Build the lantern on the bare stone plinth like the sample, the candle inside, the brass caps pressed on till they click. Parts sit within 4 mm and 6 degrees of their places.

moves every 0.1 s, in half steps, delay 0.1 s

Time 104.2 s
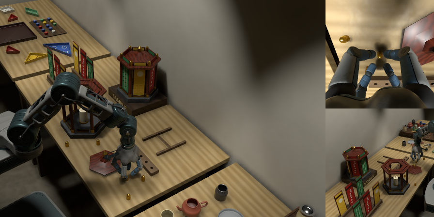C537 R485809533500600500515500599034t500474658i526500658m500527658r473500657e428701530

R500538500
R500534502t500506500i495500500m500494500r505500500
R500520500t500506500i495500500m500494500r505500500
R500506500t500506500i495500500m500494500r505500500
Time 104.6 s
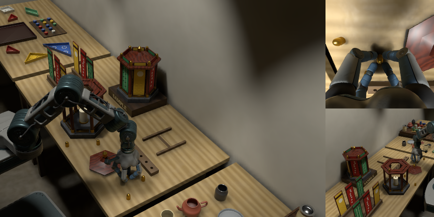C537 R485816533500600500515500599022t500480658i522500658m500521658r478500657e431704530

Rt500506500i495500500m500494500r505500500
Rt500501500i495500500m500499500r505500500
Rt500500499i494500500m500499499r505500500
Rt500507496i492500496m500490495r507500496
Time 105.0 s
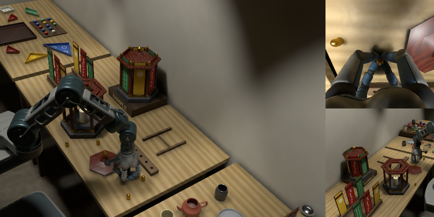C537 R485816533500600500515500599016t500483659i517500658m500518659r483500658e431704530

Rt500519490i477500486m500473485r523500486
R500494500t500527483i464500472m500461472r536500472
R500478500t500528481i460500468m500457467r539500469
R499454504
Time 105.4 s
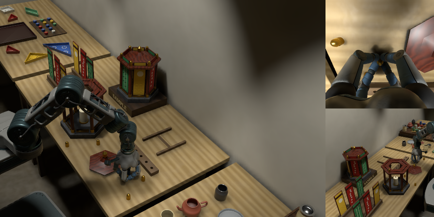C537 R485816533500600500515500599010t500487656i514500657m500516658r485500656e430703530

R494428512t500527482i462500469
R487410526
R480406538
R475410551
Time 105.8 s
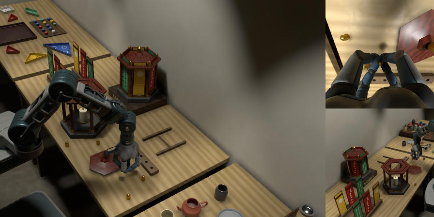C537 R484800536500600500515500599010t500487656i514500657m500516658r486500656e421695532

R469416561
R465424570e452476515
R462432575
R459438577
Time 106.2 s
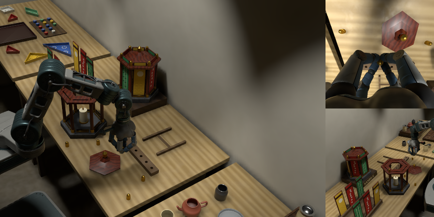C537 R477783550500600500515500599010t500487656i514500657m500516658r486500656e410690536

R458442584
R456448586
R456452586t500526483
R455456589
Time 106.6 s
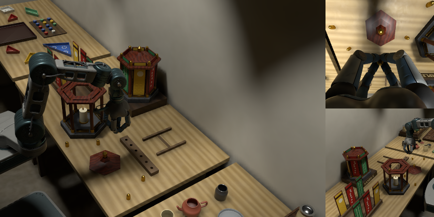C537 R468771567500600500515500599010t500487656i514500657m500516658r486500656e403686541

R453458591
R453460589
R455462589
R455464590
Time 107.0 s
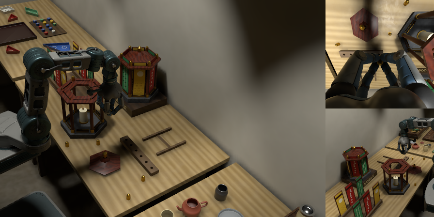C537 R458762586500600500515500599010t500487656i514500657m500516658r486500656e399685546

R454468593
R452470593
R452470593
R454472593
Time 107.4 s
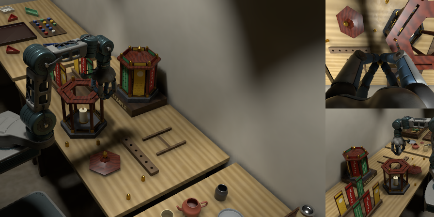C537 R449755606500600500515500599010t500487656i514500657m500516658r486500656e399685555

R454474593
R452476593
R450482594e509508557
R453494591e510510559
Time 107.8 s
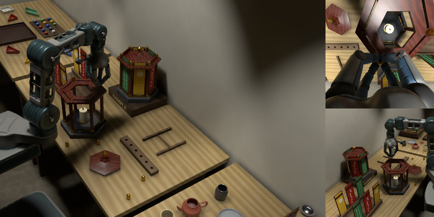C537 R439749626500600500515500599010t500487656i514500657m500516658r486500656e401686566

R458510584e506508560
R466524567e503506547
R482530537
R494524510t500525484i461501468r538501469
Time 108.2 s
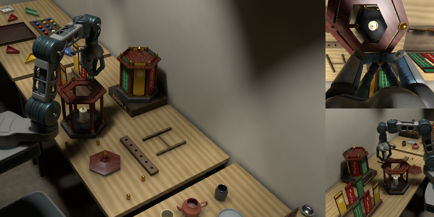C537 R431752642500600500515500599010t500487656i514500657m500516658r486500656e401687577

R500512500
hold
hold
hold
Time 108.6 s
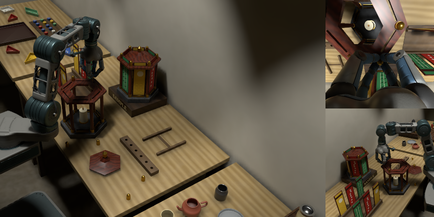C537 R430754643500600500515500599010t500487656i514500657m500516658r486500656e402687576

R501506498
R500514498
R500518498
R500516498
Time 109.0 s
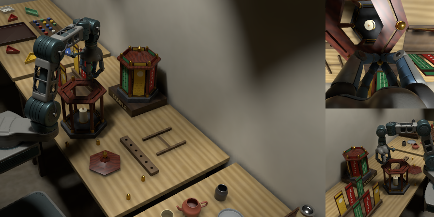C537 R430756642500600500515500599010t500487656i514500657m500516658r486500656e402687576

R500508500
hold
R500500500
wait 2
R500512500
